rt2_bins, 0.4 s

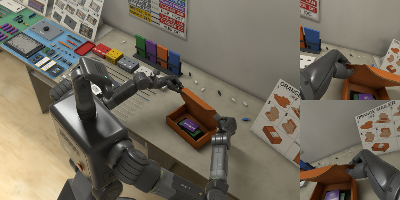R 582 -124 933, 23 81 -53, 96 -27 1, 0, tips 14 40 124, 17 54 126, 6 44 69, -10 41 61, -21 40 56. L 575 128 931, 35 -77 -53, -91 -41 -1, 0, tips 14 -40 124, 16 -54 126, 6 -43 69, -10 -41 60, -22 -40 55. Base. Camera -350 -838 2299, 41 55 -73, 78 -63 -3

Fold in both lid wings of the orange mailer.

0 117 134 128 128 128 67 255 128 128 128 128 126 127 128 128 126 128 129 126 128 128 127 119 119 128 128 128 187 255 128 128 128 128 129 128 128 127 126 127 127 127 129 128 127 128 128 128
